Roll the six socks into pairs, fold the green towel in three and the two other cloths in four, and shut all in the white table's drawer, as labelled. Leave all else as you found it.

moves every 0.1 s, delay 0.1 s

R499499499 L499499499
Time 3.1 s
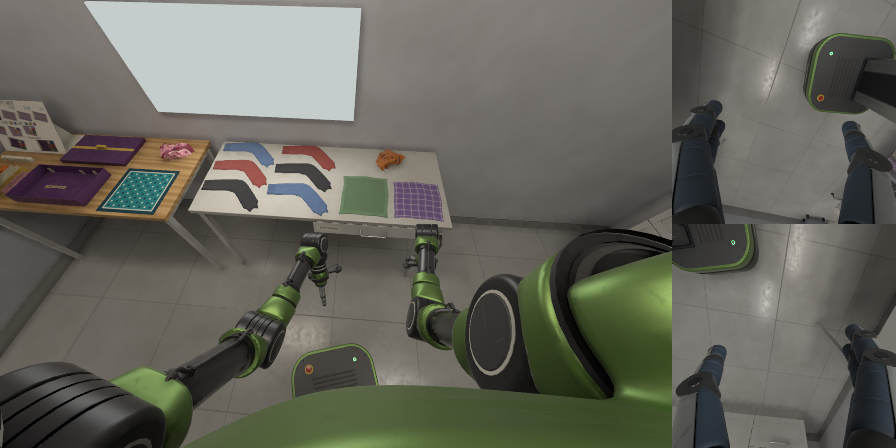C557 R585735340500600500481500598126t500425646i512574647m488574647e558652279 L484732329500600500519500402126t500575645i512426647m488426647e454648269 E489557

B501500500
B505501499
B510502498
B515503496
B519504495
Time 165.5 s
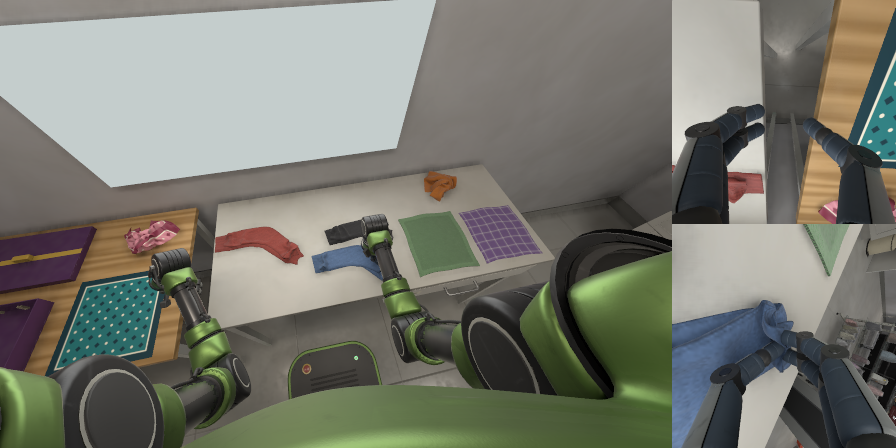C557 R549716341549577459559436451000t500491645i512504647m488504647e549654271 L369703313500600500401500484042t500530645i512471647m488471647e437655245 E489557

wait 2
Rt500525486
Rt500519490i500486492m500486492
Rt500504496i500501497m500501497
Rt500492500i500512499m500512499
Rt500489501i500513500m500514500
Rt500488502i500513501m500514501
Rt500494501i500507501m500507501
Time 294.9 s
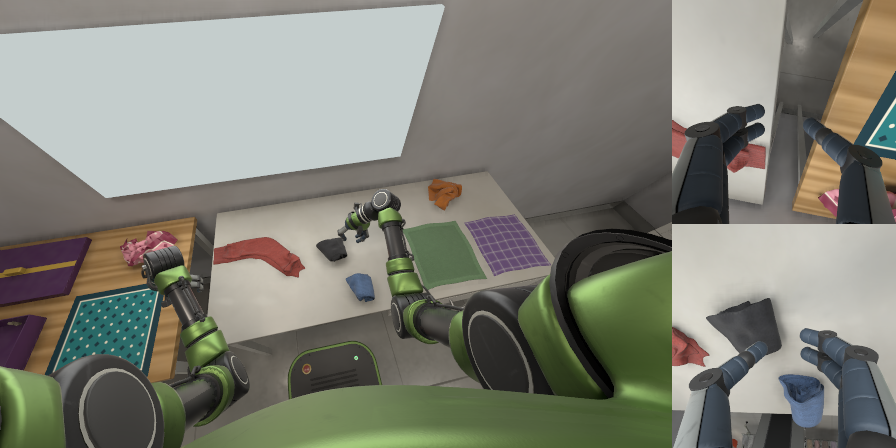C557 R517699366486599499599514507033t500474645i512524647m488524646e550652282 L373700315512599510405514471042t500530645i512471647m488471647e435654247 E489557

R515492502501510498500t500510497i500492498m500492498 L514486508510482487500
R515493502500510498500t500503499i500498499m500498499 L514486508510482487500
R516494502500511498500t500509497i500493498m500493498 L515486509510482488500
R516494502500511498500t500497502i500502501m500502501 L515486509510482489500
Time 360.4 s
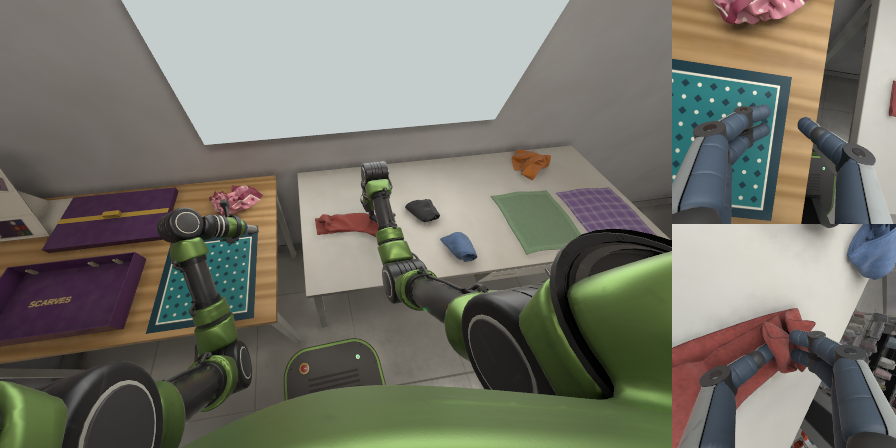C557 R548687372550577459559436452013t500485644i512515646m488515646e544643301 L423663348492592538598500520030t500524645i512477646m488477647e437653253 E489557

Rt500499501
R499500500502500502500t500496501i500503501m500503501
R498499501504500505500t500491501i500508500m500508500
R496500502507500508500t500488501i500512501m500512501
R495499503509500510500t500490500i500510500
R494500504510500512500t500494500m500507500
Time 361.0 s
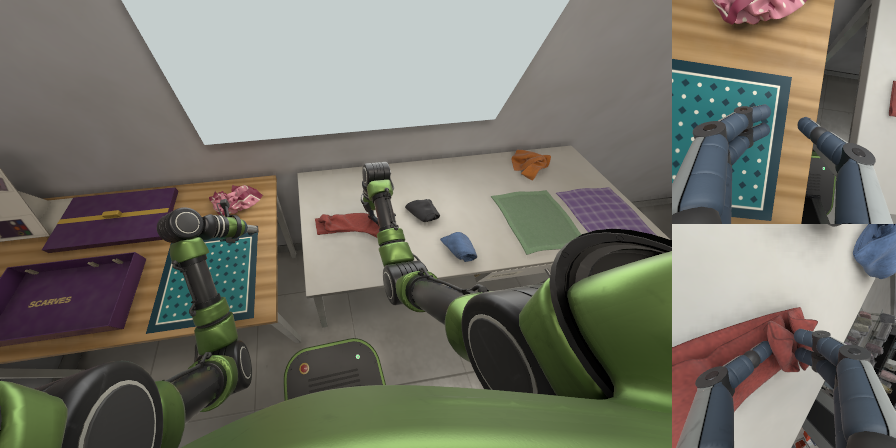C557 R547687373546580462562440449027t500477645i512521647m488521646e545644300 L423663348492592538598500520030t500524645i512477646m488477647e437653253 E489557

R494500505510500513500t500497500
R493501506510500513500t500498500
R492501506510500513500i500501500
R491501506510500513500
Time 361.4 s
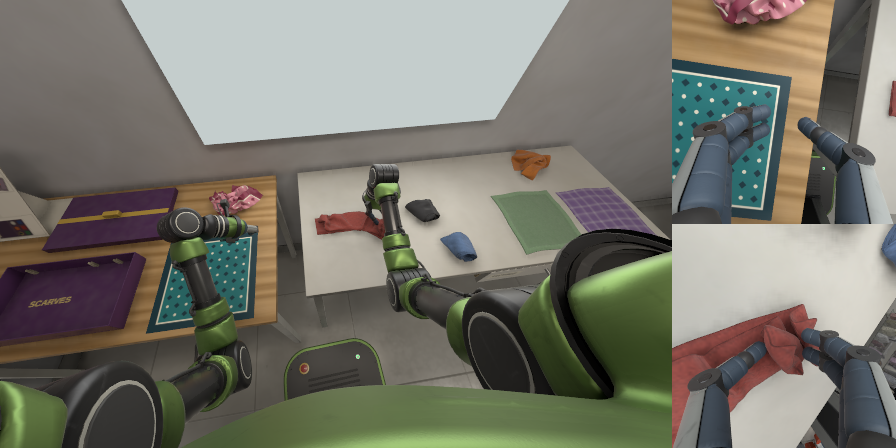C557 R545688375534590472569455443039t500472645i512527647m488528647e547646296 L423663348492592538598500520030t500524645i512477646m488477647e437653253 E489557

R490500507510500513500
R490499507510500512500
R491497507510500511500
R494493505508500509500
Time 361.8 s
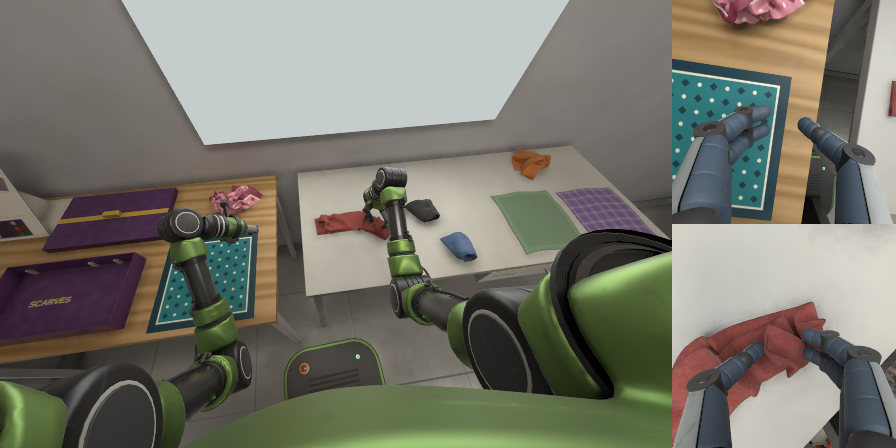C557 R541688378521596482575473439040t500471645i512528647m488528647e549648292 L423663348492592538598500520030t500524645i512477646m488477647e437653253 E489557

R497489502505500506500
R499486500503500504500
R500484499503500504500
R502484497504500504500
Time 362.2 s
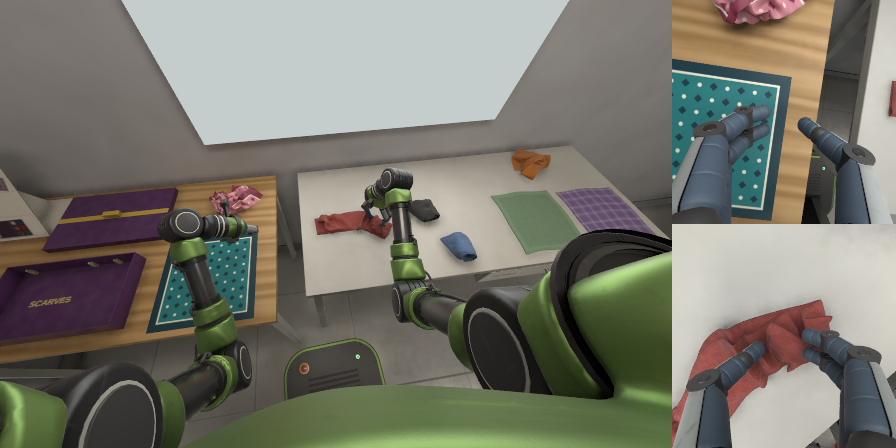C557 R539685379512599490577484438040t500471645i512528647m488528647e550649290 L423663348492592538598500520030t500524645i512477646m488477647e437653253 E489557

R505485495504500505500
R508486493505500506500
R509488492505500506500
R510490491505500506500
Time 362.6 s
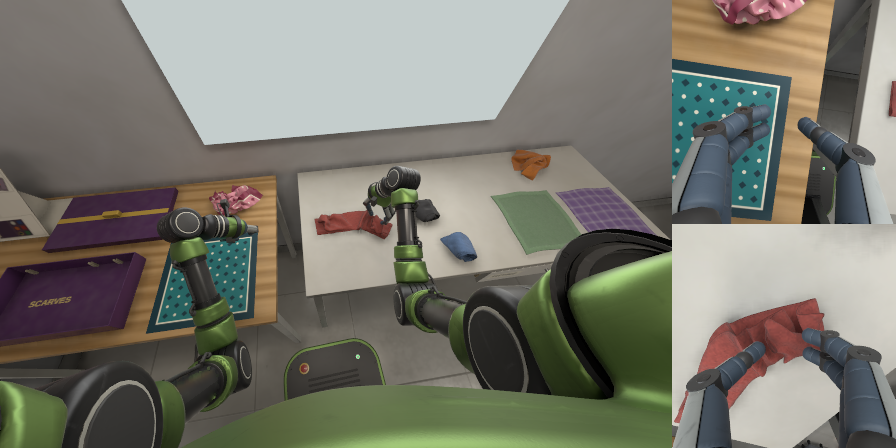C557 R540680378507600494577491437040t500471645i512528647m488528647e551650288 L423663348492592538598500520030t500524645i512477646m488477647e437653253 E489557

R511491490504500506500
R512494489504500505500
R513496489504500505500
R512497489504500505500
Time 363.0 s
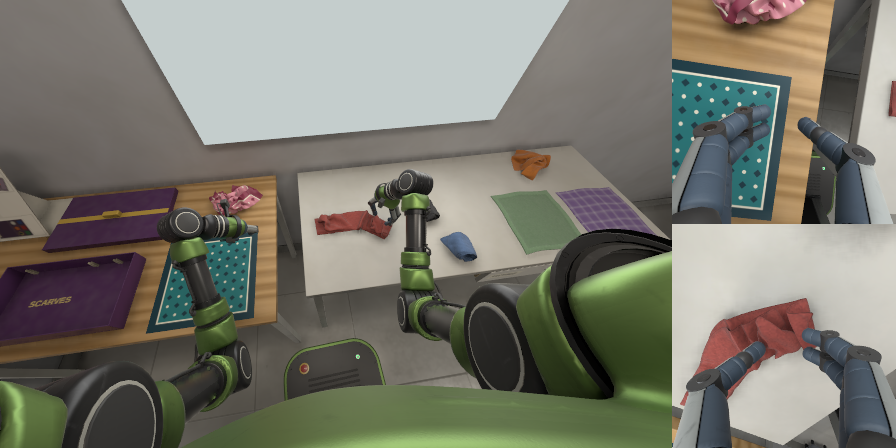C557 R544677375500600500578500437040t500471645i512528647m488528647e553652282 L423663348492592538598500520030t500524645i512477646m488477647e437653253 E489557

R512497489504500505500
R513497489504501505500
R513498489504500504500
R513499489503500504500
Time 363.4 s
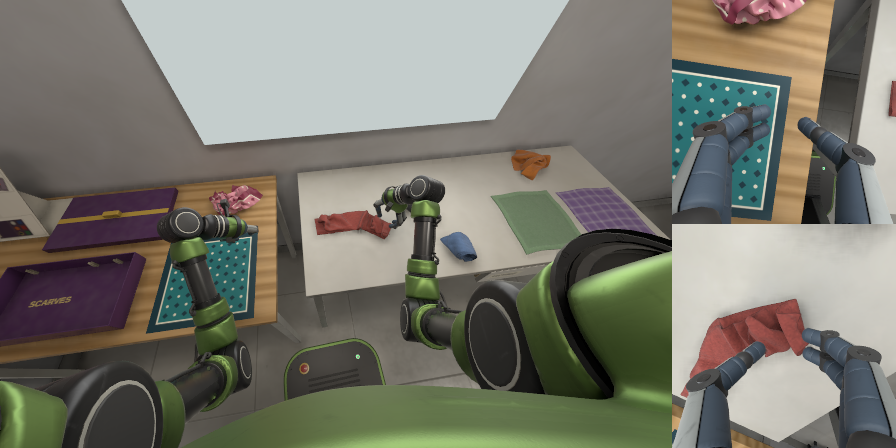C557 R547677372495600504577507437040t500471645i512528647m488528647e554653278 L423663348492592538598500520030t500524645i512477646m488477647e437653253 E489557

R512499489503500503500
R512499489502500503500
R512499489502500503500
R510499490
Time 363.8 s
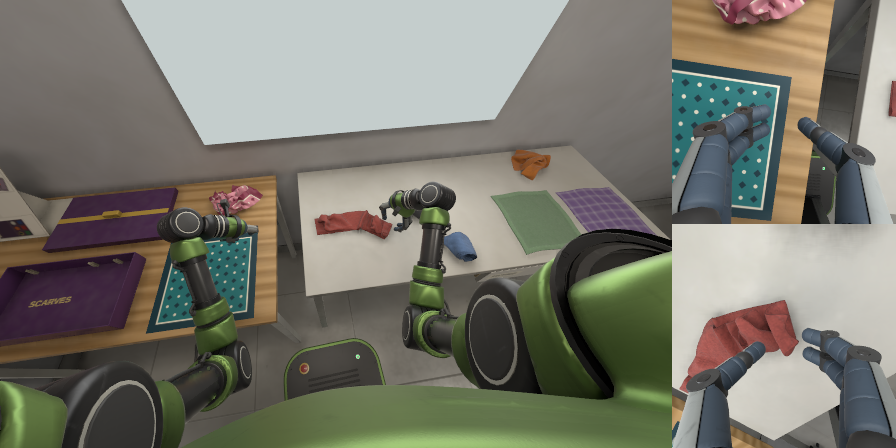C557 R552676369491599508577512437040t500471645i512528647m488528647e555654274 L423663348492592538598500520030t500524645i512477646m488477647e437653253 E489557

R508499493501500502500
R505499496
hold
hold
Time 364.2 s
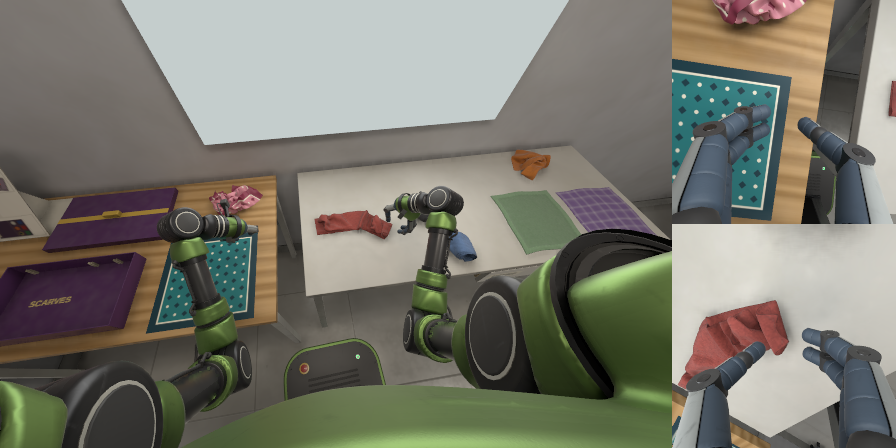C557 R554676367488599509576515437040t500471645i512528647m488528647e555654272 L423663348492592538598500520030t500524645i512477646m488477647e437653253 E489557

hold
R501500499502497502500t500503500i500497500m500497500
R503501498504493504500t500504500i500495500m500495500
R506503498506490508500t500504500
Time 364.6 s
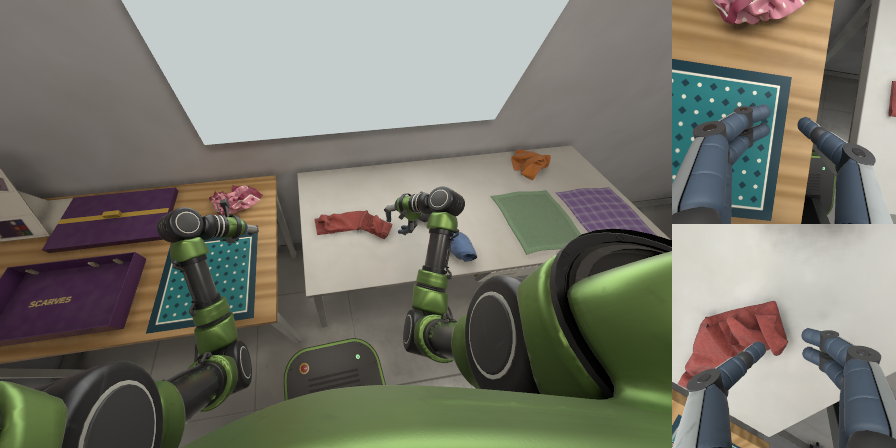C557 R555676367487599510577516439038t500472645i512527646m488527646e556654272 L423663348492592538598500520030t500524645i512477646m488477647e437653253 E489557

R507505497508488512500i500498500m500498500
R508508497510491515500t500510497i500493498m500493498
R508510496511494517500t500503500i500498500m500498500
R508513496511498518500t500508498i500493498m500493498
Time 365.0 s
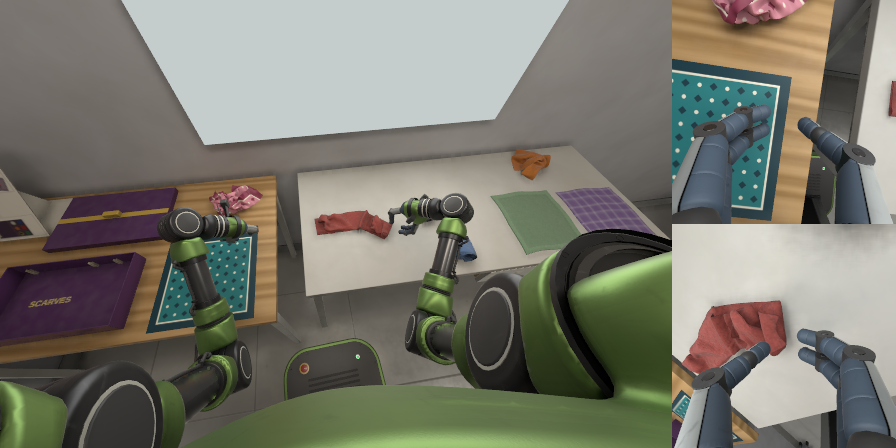C557 R557678366472595517581532450025t500479644i512521646m488521646e557654271 L423663348492592538598500520030t500524645i512477646m488477647e437653253 E489557

R507515496511499517500t500496502i500503501m500502501
R504517497509500515500i500503501
R500517499508500512500
R496516501506500510500
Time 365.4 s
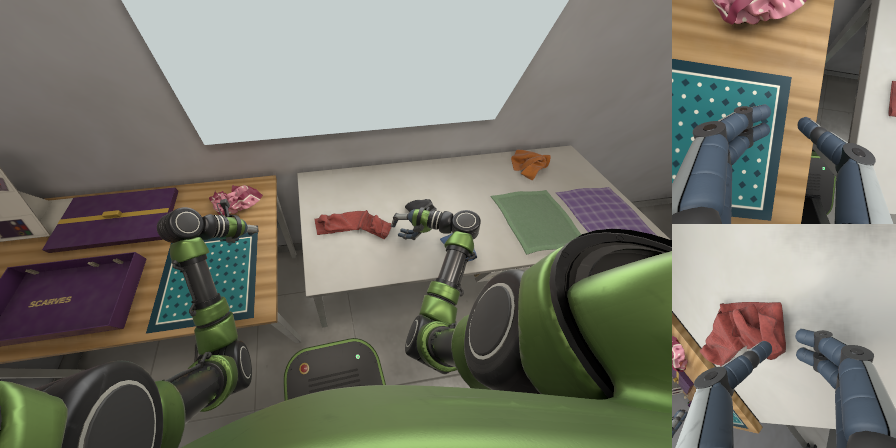C557 R558683366455585527573552456027t500477645i512522646m488521646e557655267 L423663348492592538598500520030t500524645i512477646m488477647e437653253 E489557

R493514503505500507500m500501500
R490511505
R488507506501500502500
R486503507
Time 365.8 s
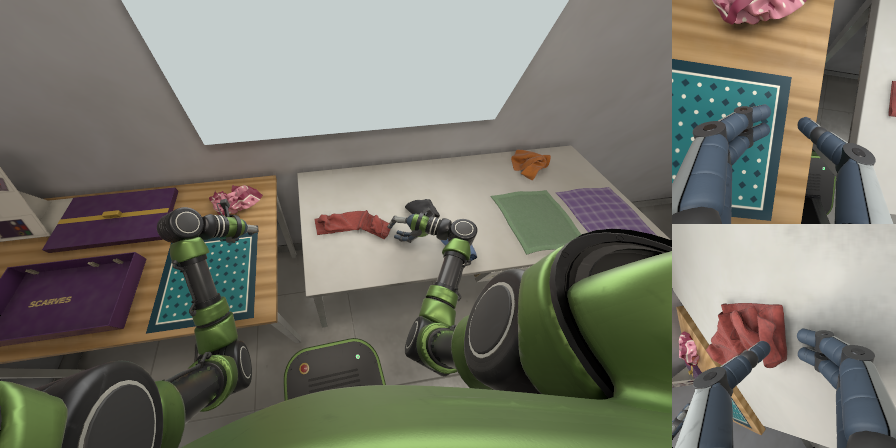C557 R556688367448580531569560459029t500476646i512523647m488523646e557655266 L423663348492592538598500520030t500524645i512477646m488477647e437653253 E489557

R485501508
R484500508
R485499508
R488499506
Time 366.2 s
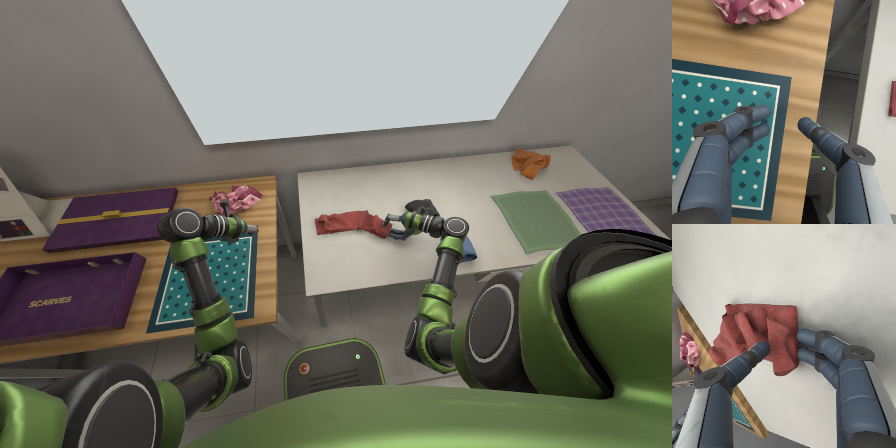C557 R551689370448580530569560459029t500476646i512523647m488523646e556655267 L423663348492592538598500520030t500524645i512477646m488477647e437653253 E489557

R491499505
hold
hold
hold
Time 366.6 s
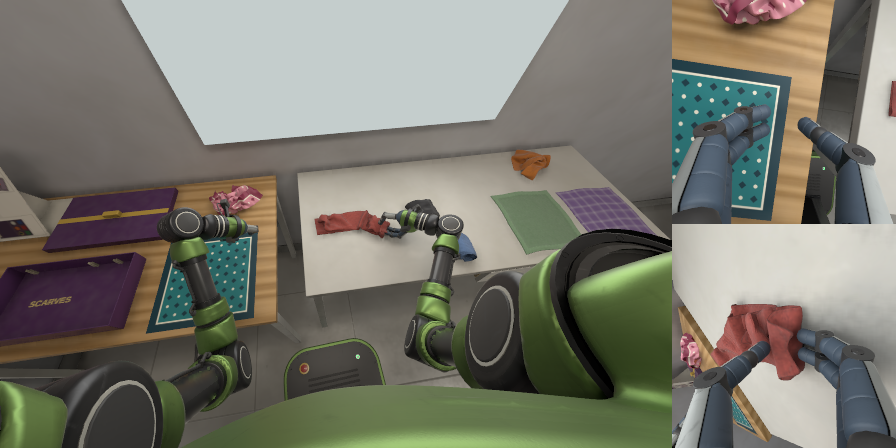C557 R548689372448580530569560459029t500476646i512523647m488523646e556654268 L423663348492592538598500520030t500524645i512477646m488477647e437653253 E489557

hold
R498499500t500505500i500495500m500495500
R497499500
R497500500t500506500i500495500
R499501500t500506500i500495500m500495500
R500502499t500506500i500495500m500495500
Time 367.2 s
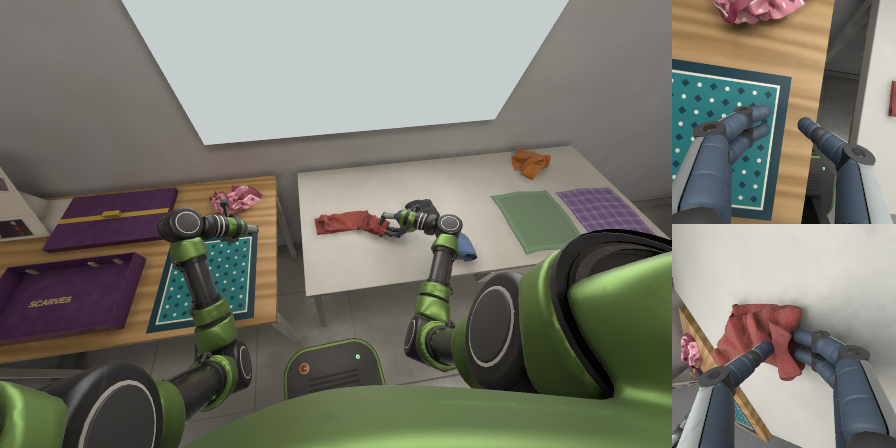C557 R547689372448580531569560459020t500481646i512518647m488518646e556654268 L423663348492592538598500520030t500524645i512477646m488477647e437653253 E489557

R500503499t500506500i500495500
R500503499t500506500i500495500m500495500
R500503499t500506500i500495500m500495500
R500502499t500506500i500495500m500495500
